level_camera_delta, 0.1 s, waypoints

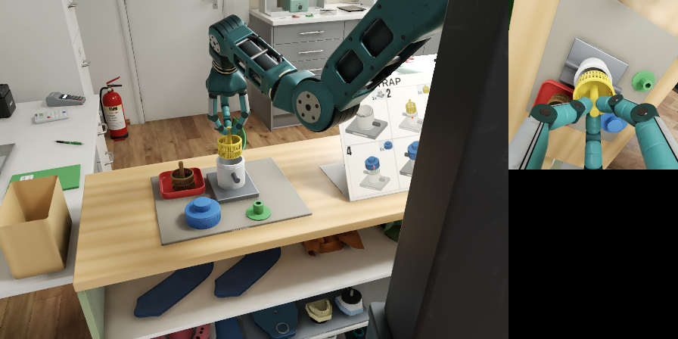R -70 400 897, 0 100 0, 23 0 -97, 6, tips 0 -10 152, 11 6 152, -10 6 152. Camera 1442, -1 50 87, 100 2 0

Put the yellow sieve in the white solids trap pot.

R500520502500500500494t500511495i487492492m513492492
